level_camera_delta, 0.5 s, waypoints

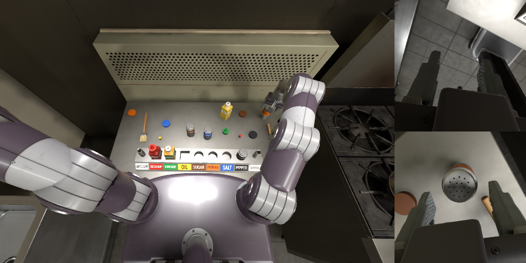R 430 720 574, 11 97 23, 91 0 -42, 70. L -454 617 161, 1 100 0, 97 -1 26, 49. Base. Head 0 60. Camera 1690, 0 87 50, 100 0 0

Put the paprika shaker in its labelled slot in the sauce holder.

R505529510500499500449 L500500500500500500500
